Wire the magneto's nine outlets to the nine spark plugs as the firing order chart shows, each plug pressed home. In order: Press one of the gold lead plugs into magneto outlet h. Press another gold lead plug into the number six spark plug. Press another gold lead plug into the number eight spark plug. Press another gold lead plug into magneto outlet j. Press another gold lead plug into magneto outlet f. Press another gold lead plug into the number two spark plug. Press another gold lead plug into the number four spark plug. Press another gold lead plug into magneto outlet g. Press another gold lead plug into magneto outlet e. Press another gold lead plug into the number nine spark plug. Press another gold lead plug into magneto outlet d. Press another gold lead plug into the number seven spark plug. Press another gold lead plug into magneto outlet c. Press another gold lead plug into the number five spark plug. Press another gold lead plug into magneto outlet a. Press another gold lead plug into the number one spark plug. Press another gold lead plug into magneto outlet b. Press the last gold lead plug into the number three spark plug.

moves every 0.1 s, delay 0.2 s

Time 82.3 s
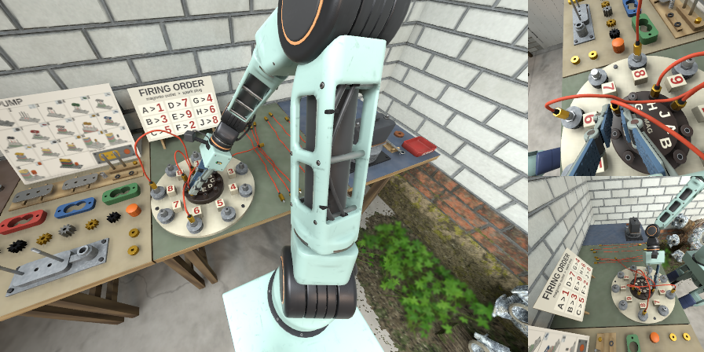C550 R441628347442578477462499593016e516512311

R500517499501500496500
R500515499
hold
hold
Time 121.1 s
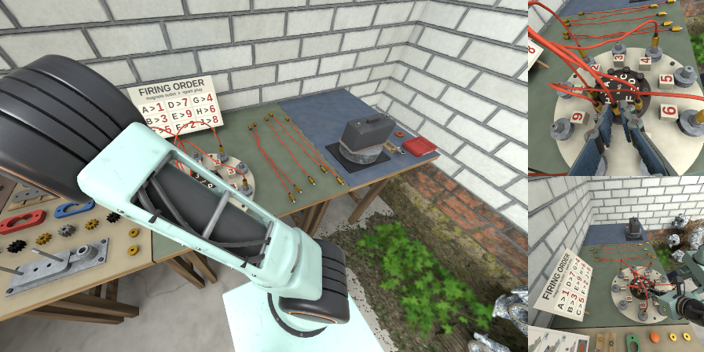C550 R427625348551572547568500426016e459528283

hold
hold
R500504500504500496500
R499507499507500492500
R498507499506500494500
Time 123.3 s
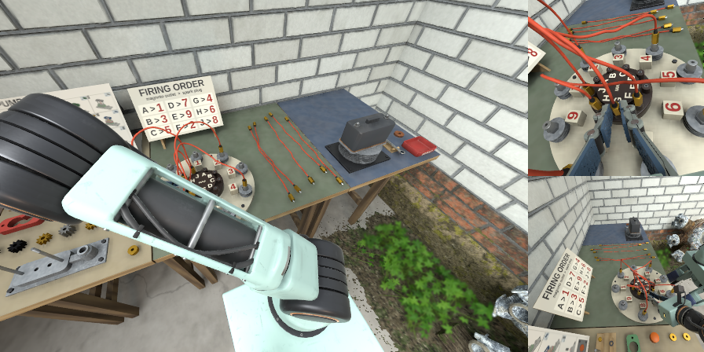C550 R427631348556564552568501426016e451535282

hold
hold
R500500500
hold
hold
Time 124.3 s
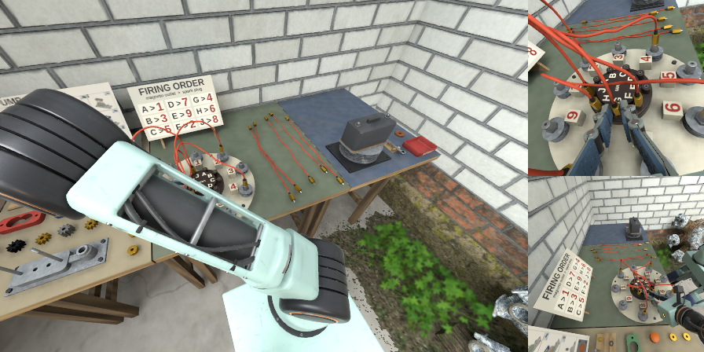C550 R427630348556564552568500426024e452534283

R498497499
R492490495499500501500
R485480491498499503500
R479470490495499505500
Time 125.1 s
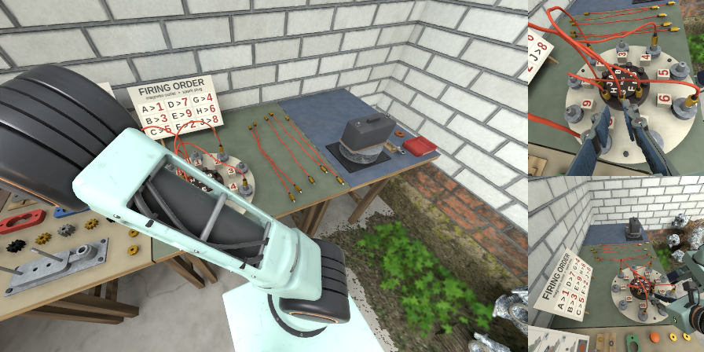C550 R415612343546577545570500428024e459527283

R481450505485496515500
R489450510483495515500
R501453516483493514500
R515457523483492514500
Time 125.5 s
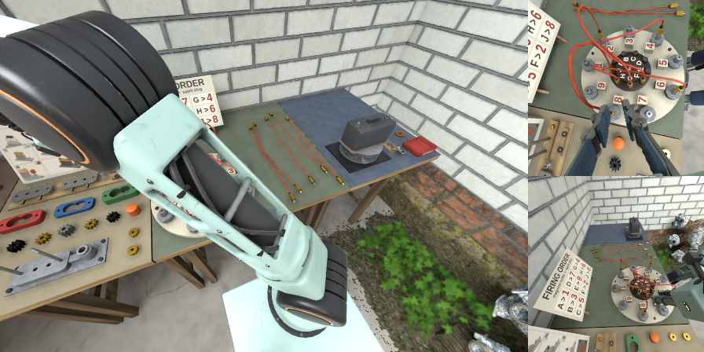C550 R407590345525593527575500433024e469521289

R527465526484492513500
R538474528484491511500
R545485527485489509500
R550497523485487508500
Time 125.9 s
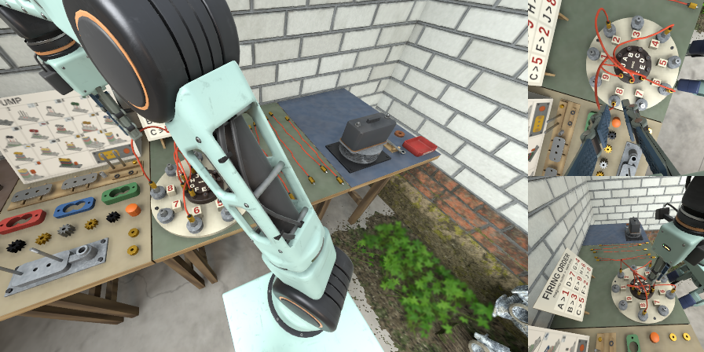C550 R417574356504600505583500444024e483515298

R551507518486486507500
R552515514486486506500
R552522510487485505500
R552528507487485504500
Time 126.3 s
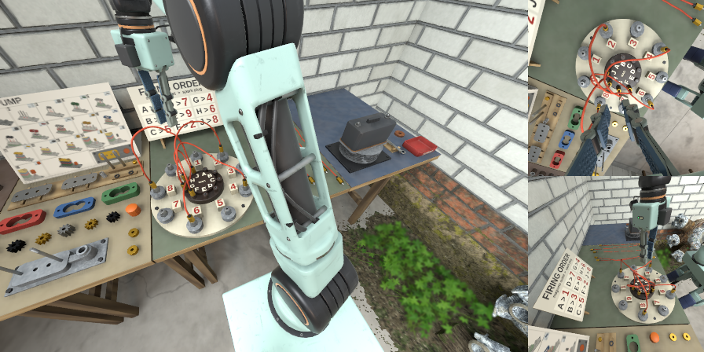C550 R440575364493598483592500462024e495513304

R551530505488485502500
R550531504488485501500
R549532502488485501500
R549534501488486500500
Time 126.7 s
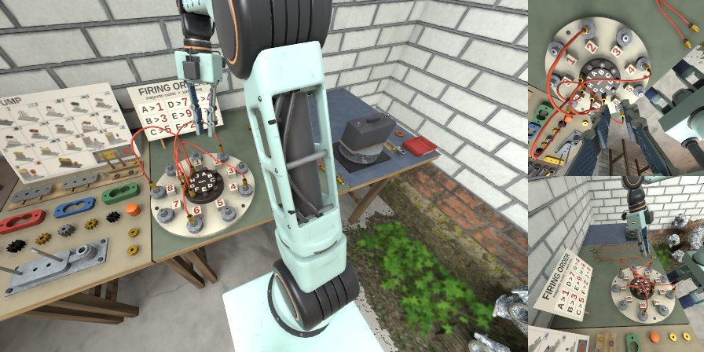C550 R460586366493594466598500481024e500514310

R548535500488487500500
R548537498487487499500
R547537497487487499500
R546538495488488498500
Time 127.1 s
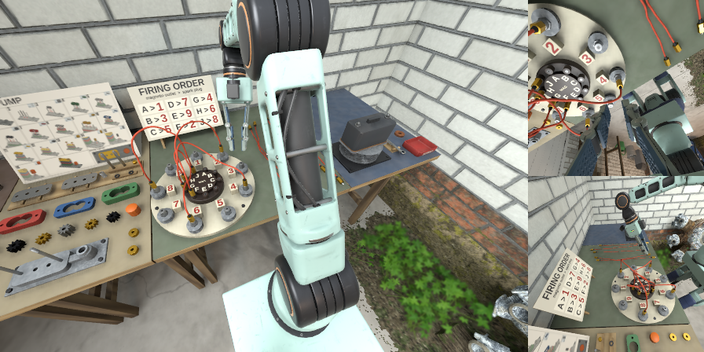C550 R481602367501585448600500502024e504519320

R546539494488488498500
R543538493489489497500
R539537493490490497500
R533533493492492497500
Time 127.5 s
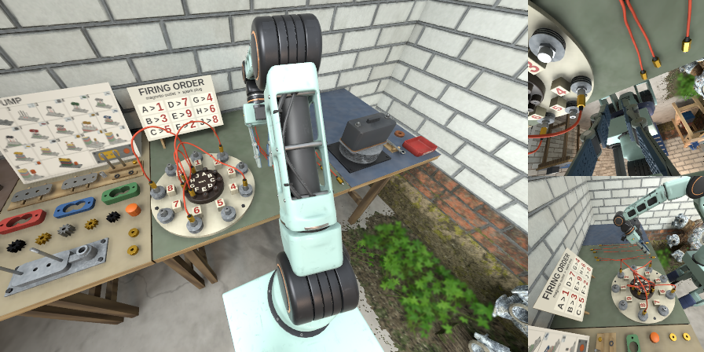C550 R504621364515572432598500522024e507531334

R528528494493493497500
R523524495495494498500
R517522495497496498500
R511517495498498499500
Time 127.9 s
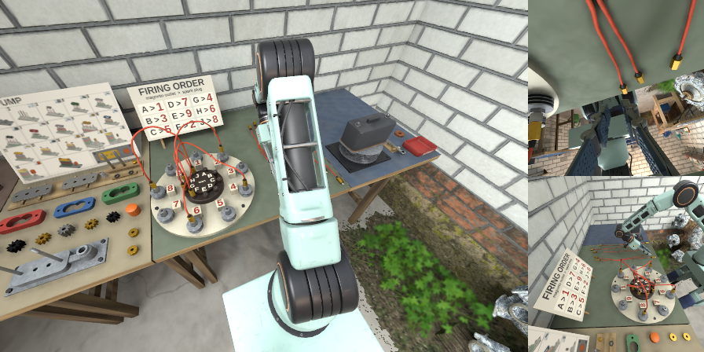C550 R517634361525563427595500532024e508539342

R506511496499498499500
R503505498
hold
hold
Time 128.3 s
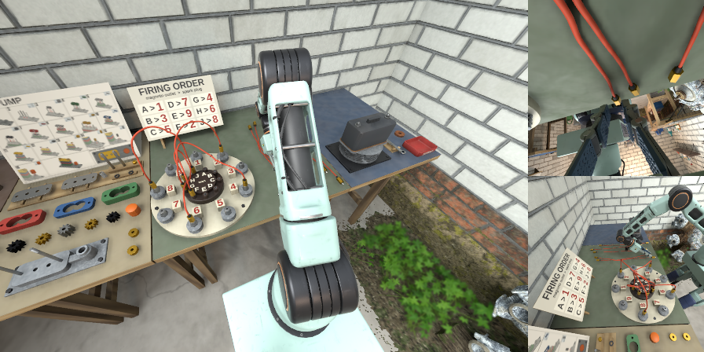C550 R520639360528561426594500535024e508542343

R502505495500499501497
R504510489
R504511488500499501500
R504509490
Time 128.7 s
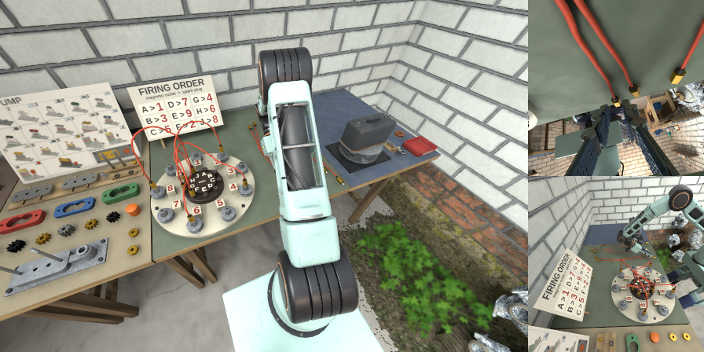C550 R521641357528562426594500535021e509541343

R503507492
R502506496
R501504498
hold
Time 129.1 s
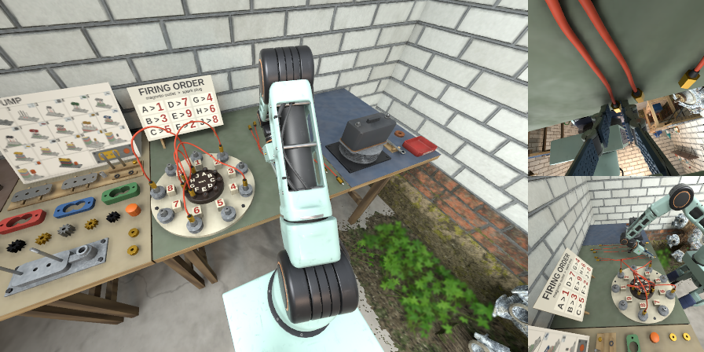C550 R522645354528562426593501536021e509541343

R500501500500500500490
R500501500500500500490
R500501500500500500490
R500501500500500500483
hold
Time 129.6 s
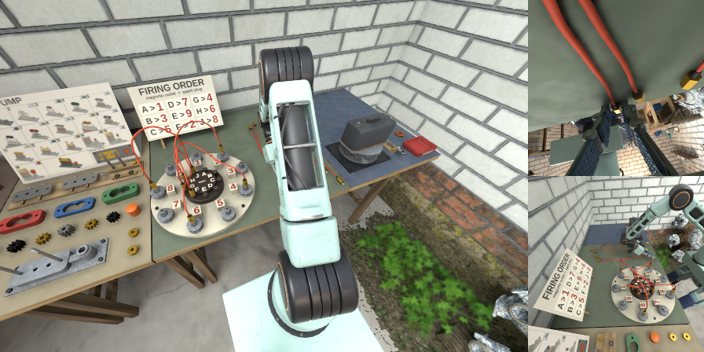C550 R522645354528562426593501536017e509541343

hold
hold
hold
R498490501502498500500
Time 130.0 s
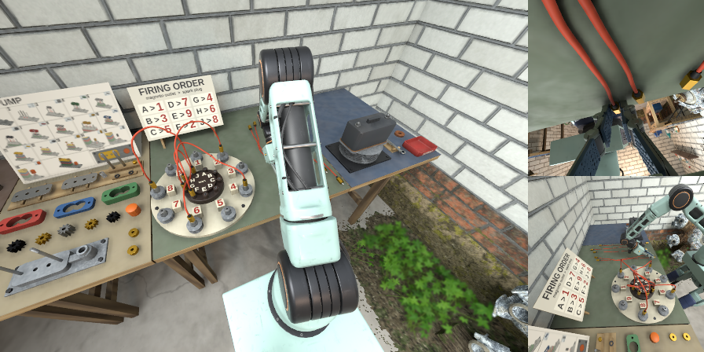C550 R522645354528561426593501536016e509541343

R494478504503495501500
R489469507506491503500
R484466510508486504500
R480464512510482506500
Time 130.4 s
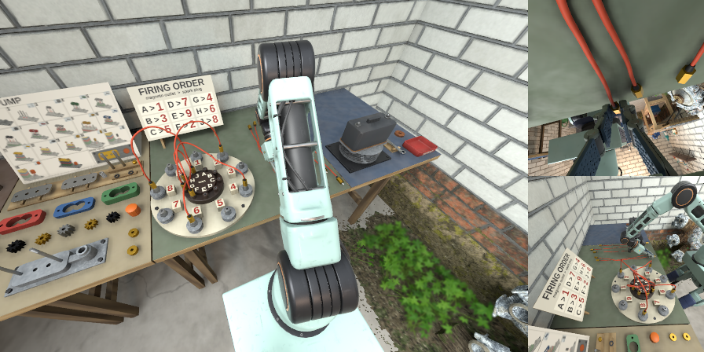C550 R521639355531565430591501541016e508534337

R477464514511478508500
R478466516510476508500
R479467518508475508500
R479469519506474508500
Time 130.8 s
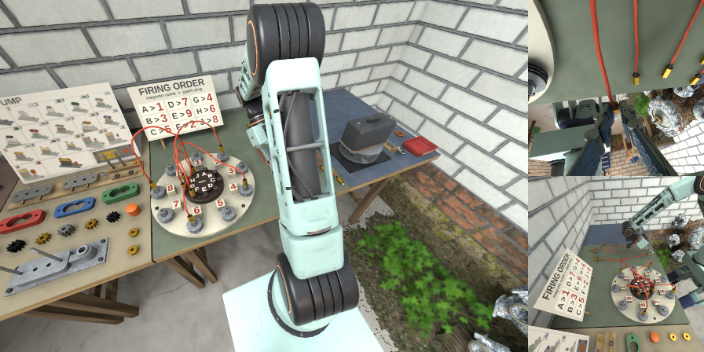C550 R512623361541578453575501566016e505520322

R481471520505473508500
R482472520504473508500
R482472520503473508500
R482472520502472508500
